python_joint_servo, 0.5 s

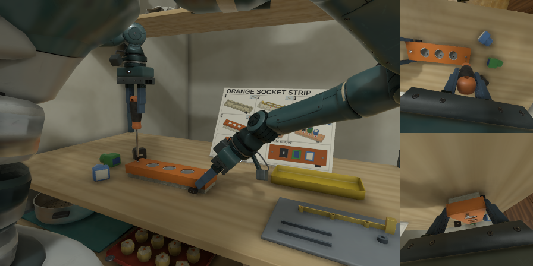R joints 57 48 -89 92 101 -34 -52, 460 -111 31, 14 66 -73, -98 21 1, 78. L joints 81 28 -80 85 82 -97 38, 510 122 205, -2 1 -100, 32 95 0, 33. Torso joints 451. Base. Camera -140 -244 281, 95 25 -20, 25 -97 1
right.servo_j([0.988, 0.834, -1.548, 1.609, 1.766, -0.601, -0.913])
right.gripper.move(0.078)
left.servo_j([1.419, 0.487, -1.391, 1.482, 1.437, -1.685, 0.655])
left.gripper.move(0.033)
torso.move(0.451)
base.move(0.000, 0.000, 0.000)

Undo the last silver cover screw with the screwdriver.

right.servo_j([0.987, 0.833, -1.547, 1.607, 1.768, -0.602, -0.915])
right.gripper.move(0.068)
left.servo_j([1.373, 0.497, -1.334, 1.505, 1.394, -1.699, 1.834])
left.gripper.move(0.000)
